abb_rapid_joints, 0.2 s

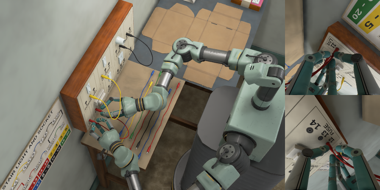R joints 77 7 -99 97 13 -71 4, 617 163 202, 84 50 -20, -54 78 -32, 21, tips 0 -18 147, 15 9 146, -16 9 147. L joints 54 62 -68 112 19 -25 -45, 619 230 201, 85 -47 -23, 53 76 37, 13, tips 0 13 144, 12 -8 146, -13 -8 146. Torso joints 364. Base. Camera 155 766 1660, 20 -45 -87, -91 -41 0
T_ROB_R: MoveAbsJ [76.5,6.9,-98.7,97.0,13.1,-71.4,4.3], vmax, fine, tool0;
T_ROB_R: g_MoveTo 20.7;
T_ROB_R: Set_thumb [0.0,-18.3,146.7];
T_ROB_R: Set_index [15.3,9.2,146.2];
T_ROB_R: Set_middle [-16.4,9.4,146.6];
T_ROB_L: MoveAbsJ [54.4,61.8,-67.7,112.3,18.7,-24.5,-44.9], vmax, fine, tool0;
T_ROB_L: g_MoveTo 12.5;
T_ROB_L: Set_thumb [0.0,12.7,143.7];
T_ROB_L: Set_index [12.4,-8.2,146.3];
T_ROB_L: Set_middle [-12.8,-8.2,145.7];
Set_torso [364.2];
Set_base [0.0,0.0,0.0];

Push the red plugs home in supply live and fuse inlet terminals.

T_ROB_R: MoveAbsJ [76.5,6.9,-98.7,96.9,13.1,-71.3,4.3], vmax, fine, tool0;
T_ROB_R: g_MoveTo 20.3;
T_ROB_R: Set_thumb [0.0,-18.7,146.5];
T_ROB_R: Set_index [15.1,9.2,146.2];
T_ROB_R: Set_middle [-16.0,9.3,146.4];
T_ROB_L: MoveAbsJ [53.8,62.1,-67.3,112.8,18.3,-24.6,-44.6], vmax, fine, tool0;
T_ROB_L: g_MoveTo 12.3;
T_ROB_L: Set_thumb [0.0,12.7,144.2];
T_ROB_L: Set_index [13.5,-8.7,146.3];
T_ROB_L: Set_middle [-12.5,-8.2,145.5];
Set_base [0.1,0.0,0.0];
